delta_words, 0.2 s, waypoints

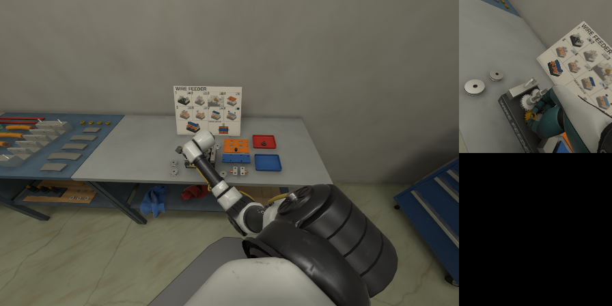R -157 607 535, 0 100 0, -42 0 91, 4, tips 15 33 124, 16 60 125, 7 45 63, -10 42 56, -22 42 51. Base. Head -43 47. Camera 675, 0 73 68, 100 0 0

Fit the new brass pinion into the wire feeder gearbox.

R down 4 near 1 close 4t501512496i502488496r500499501l501500500 B500500500
